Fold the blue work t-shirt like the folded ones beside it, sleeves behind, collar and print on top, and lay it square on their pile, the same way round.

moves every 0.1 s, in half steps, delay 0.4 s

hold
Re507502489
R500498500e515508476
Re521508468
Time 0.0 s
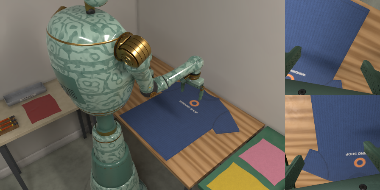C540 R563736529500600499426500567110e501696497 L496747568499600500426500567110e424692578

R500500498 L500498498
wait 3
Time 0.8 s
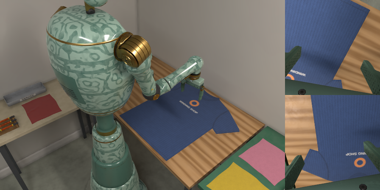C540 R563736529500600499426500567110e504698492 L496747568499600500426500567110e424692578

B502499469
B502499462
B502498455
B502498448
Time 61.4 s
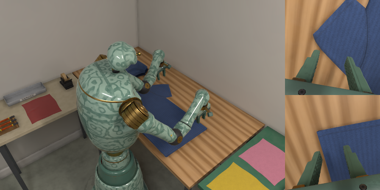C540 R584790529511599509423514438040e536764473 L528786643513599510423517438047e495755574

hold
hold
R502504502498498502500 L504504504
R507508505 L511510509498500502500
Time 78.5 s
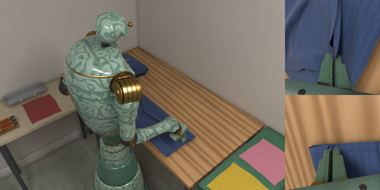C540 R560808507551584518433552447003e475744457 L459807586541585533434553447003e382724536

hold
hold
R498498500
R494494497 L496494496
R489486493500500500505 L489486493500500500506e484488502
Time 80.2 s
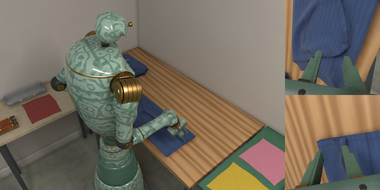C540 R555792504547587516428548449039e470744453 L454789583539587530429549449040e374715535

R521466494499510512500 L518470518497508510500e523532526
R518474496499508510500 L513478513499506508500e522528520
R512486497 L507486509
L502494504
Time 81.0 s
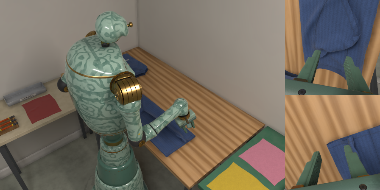C540 R561779501533594509415534459042e486744456 L459776589530593524418537457044e378724543

B497493507
B495487513
B492481519
B490476525
B488472530
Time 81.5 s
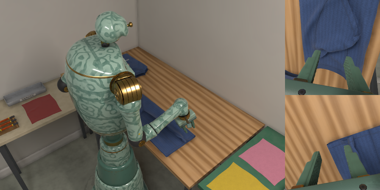C540 R561779501533594509415534458042e486744456 L459776589530593523418537456044e378724542

B486467534
B486464537
B485461540
B484459542
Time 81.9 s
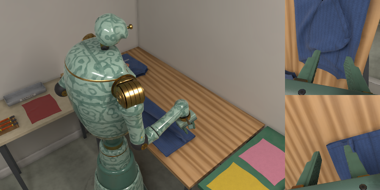C540 R562779499533594511418534454042e489744450 L455776581528593525421537452044e377724530

B483458543
B483459542
B484460541
B485462539
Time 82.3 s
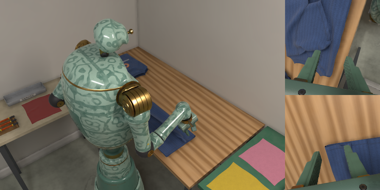C540 R563779495531594514423534445042e496744438 L447776565525593528426537444044e376724506

B486465537
B488469532
B489473528
B490478523
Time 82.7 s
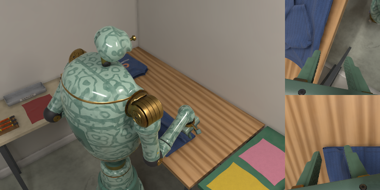C540 R565779491529594518431534436042e506744426 L441776545522593531434537435044e378724478

B493484517
B496489511
hold
hold
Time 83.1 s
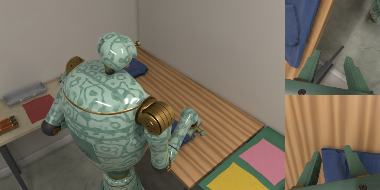C540 R567779488527594521438534429042e514744418 L439776530518593533441537428044e382724457

hold
hold
hold
hold
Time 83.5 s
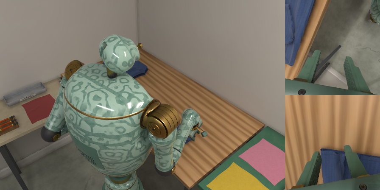C540 R568779487526594522440534427042e518744415 L438776524517593534444537426044e384724449

hold
hold
R502496504498496498500 L514496500500506502500
R505494509496490498503 L530492503498514504500
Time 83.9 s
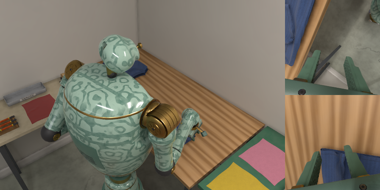C540 R568779487526594522440534427042e518744415 L438776524517593534444537426044e384724449

R508492515494484497500 L549490505497522506500
R508488521492480497500 L563488503495530507500
R508486521492478497500 L567486503495532509500
R508486521492478497500 L566486501497532508500
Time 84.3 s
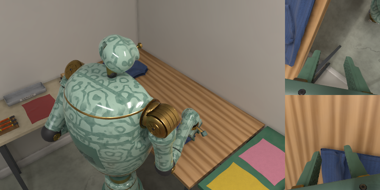C540 R568778488527594522441534426042e518744415 L439776525517593533442537427044e385725450

R508486519491480495500 L564486497497532508500e557534538
R508486519491480495500 L564486497495532509500e561530538
R506488521491478495500 L562488495495532509500e566526533
R506486521491478495500 L562488493495532507500e559522538
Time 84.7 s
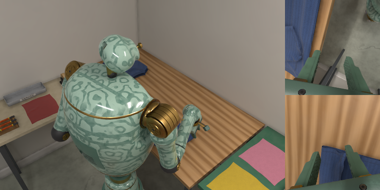C540 R569776492526594520453530417045e525743418 L451773525518594527427532440044e394733457

R504486520492478497500 L559490489495532507500e544520549
R502486520492478497500 L557490488495530509500e538516554
R502488520492478499500 L555490488497530508500e542512548
R504486520494478499500 L555488488499532506500e541508542
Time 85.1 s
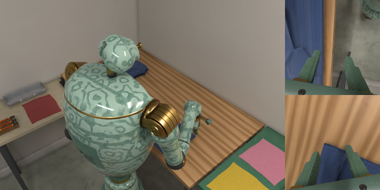C540 R571773496527595518468526409045e531741422 L465771525518596520412525459044e407740465

R502484520494478501500 L557488486499532506500e545506539
R502484520494478501500 L557490486499532508500e545502541
R502484520494478503500 L555490486499532506500e545500539
R500486520494478503500e515488523 L553490486499532506500e544498535
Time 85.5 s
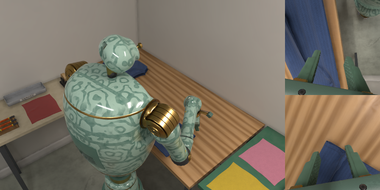C540 R572771501526595516484520403045e537739426 L478768523516598513404518480044e416743476

R500486520494478501500e505490526 L552490482499532506500e544496537
R500484520494478501500e505490524 L552490480501532506500e543494540
R498486520494478501500e505490524 L550490476501532506500e542492536
R496490519494478501500e501490524 L547492473499532506500e542490530
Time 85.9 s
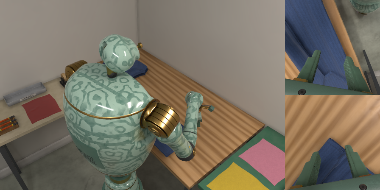C540 R573768505523596515501516401045e543735430 L490766520513599509401513504044e426744485

R496492515494478503500e502490520 L547494467499532506500e540488532
R496492515494478503500 L544496461499532506500e535486540
R491496513494476501500e502492514 L539498455499532506500e534486534
R491498511494474499500e494496515 L539498451499532506500e535484528
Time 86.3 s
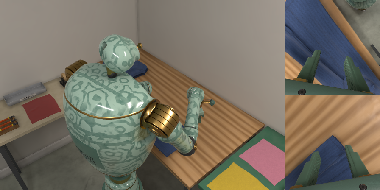C540 R573765509520597514517511402045e544733435 L501764516509599507404507528044e435743492

R491498511496474498500e495496513 L542498445496530504500e540480532
R491498511496474498500e495496513 L546498441496530504500e546474535
R491500511494472499500e491498513 L547498438496532504500e552470530
R491500509494472499500 L549498436496530504500e557466524
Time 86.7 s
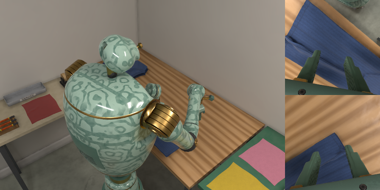C540 R571764513516598513534507406045e545731439 L511764508505600504413502550044e443740499

R493498507496478498500 L540498447496524502500e548468517
R494498505498486498500 L530498460496518500500e536474512
R496500502498492500500 L516498478e519486506
hold
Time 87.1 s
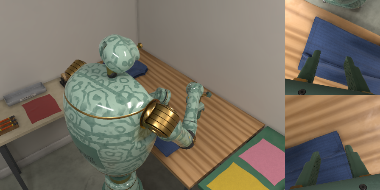C540 R569764515514598512553503415045e543730442 L521764496501600502428500569044e454734506

L500498498
hold
L500498498500500500500
hold
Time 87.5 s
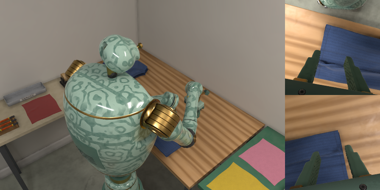C540 R568764516514598511563500422045e544729443 L528764487500600501437499578044e462729509

R500502500 L500504500e501500508
R500514500e498516500 L500514500e505502528
R498530500e500532500 L500530500e511508541
R498544500e500542500 L500542500e511516545
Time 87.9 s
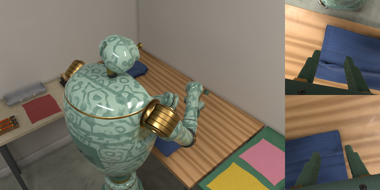C540 R568764516513599511563500422045e544729443 L528764487500600500437500578044e462729509

R500552500e496548500 L500552500e511518543
R500550500e498548500 L498550500498502500500e510520539
R500544500e502546500 L498542500e512522533
R500540500e504544500 L500540500e513522529
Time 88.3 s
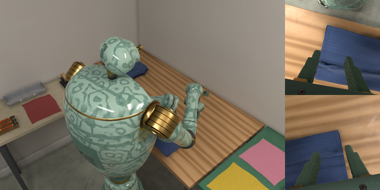C540 R568767516513599511563500422045e544733443 L528767487500600500437500578044e463730513

R500538500e506544499 L500540500e513520529
R500540500e504544500 L500540500e515518528
R500540498e504544500 L500540500e517514530
R498538498e506544499 L500538500e520508532
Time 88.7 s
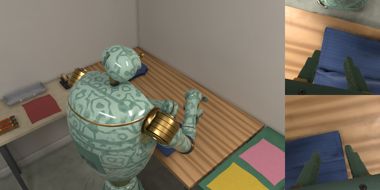C540 R568778516513599511563500422045e544743443 L528778487500600500438500578044e465734522

R498530500e512542501 L498530500e522502534
R500516500e514530502 L498516500e524490532
L500504500500500500500e516482520
R500496500
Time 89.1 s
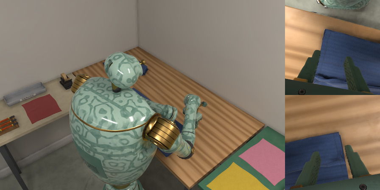C540 R568787516513599511563500422045e545753443 L528787487500600500438500578044e469738528

hold
L498500498
hold
R500506500 L500504498502500500500
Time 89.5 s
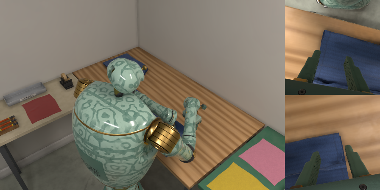C540 R568791517513598511563500422045e547759443 L528791487500600500437500578044e473736534

R500514500498500504500 L500512496504500500500
R500524500499500508500 L499524492506500499500
R502534500499500512500e475506511 L501534490506500499500
R502540500498500514500e466506516 L501540490508500499500
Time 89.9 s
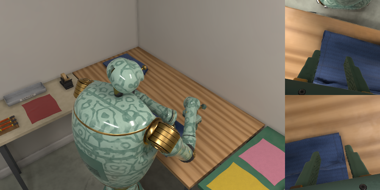C540 R568791517513599511563500422045e547759443 L528791487500600500438500578044e473736534

R500542498498500514500e468504520 L501540492510500499500
R500542498497500510500e474502517 L501542494508500497500
R502542498499500506500 L501542494506500497500
R504542498 L502542498
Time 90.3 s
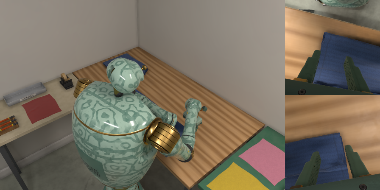C540 R569796517508599510563503422045e544759444 L528796486500600504438497578044e473738531

R502542498500500500500 L502542498
R500538498 L500536498
R500528498500500500500e498502498 L500526498
R500516498e504502496 L500514500
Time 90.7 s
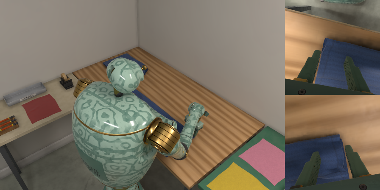C540 R569805516499600508562507422045e538760448 L528805484501600510437493578044e474742526

R500506500e504502498 L500506500
Re500502498
hold
hold
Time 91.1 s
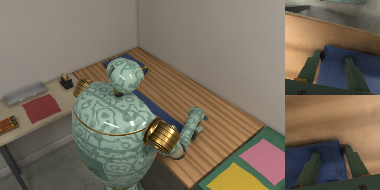C540 R569813516498600507562507422045e536760448 L529813484501600510437493578044e473745523

hold
R498506500500500500494 L498504500500500500496
R496508502500500500489 L496506502500500500490
R496508504 L496506504
R496510502498500500490 L496506504498500500492
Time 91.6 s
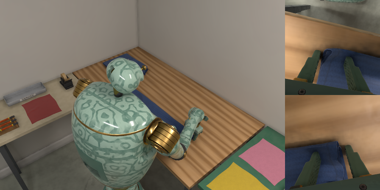C540 R569814516499600508562507422046e537761448 L529813484501599510437493578044e473745523

R496510504498500500490 L497506506
R496510502498500500497 L496506504500500500495
R496510502 L496506504500500500500
R496510502500500500493 L496506504498500500493
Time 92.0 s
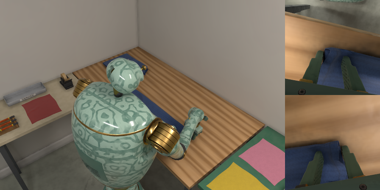C540 R569814517499600508562507422035e537760448 L528813484501599510438493578034e472745523

R494510503 L495506507
R496510502498500498494 L496506504500500500495
R496510502 L494506505
R496510502498500500495 L494506505500500500494
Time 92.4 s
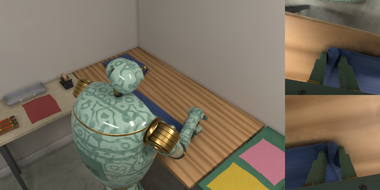C540 R568814517498600508562507422022e536760449 L528813485501599510438493578022e472745524

R496510504 L495506507498500500494
R496510502 L497508506
R496510502 L495508507
R494510505 L495506507
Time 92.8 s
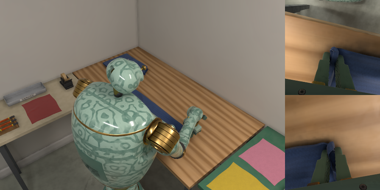C540 R568813518499600508562507422011e536760450 L527813486502599510438493578012e471745525

hold
R496510502500500500500
hold
hold
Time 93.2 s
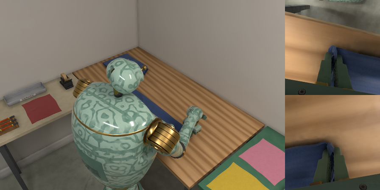C540 R567813519498600508562507422007e536759451 L527813486502600509438494578007e470746526

R494502503 L495498507
R491492507498500500500 L491488511
R489476513498500498500 L488476515498498500500
R488462515496500496490 L488464515498498498500
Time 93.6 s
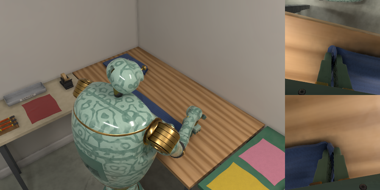C540 R567813519499600508562507422007e535759451 L526813487502600509438494578006e470746526

R486458516 L486460516498500498500
R486458516496500498500 L486460518496500498500
R484458518 L484460518
R484460520498500496500 L484462520498500498500
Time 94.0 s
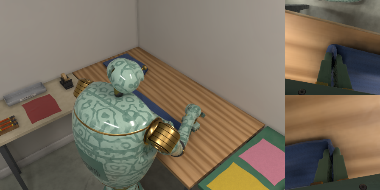C540 R565810521500600506562505422005e535759452 L525809489502600509437495578006e469745530

R484460520498500496500 L484462520498500498500
R482462520498498496500 L482464520496500498500
R482464520498498496500 L482464520
R482464522498500496500e510480519 L482464522498500498500
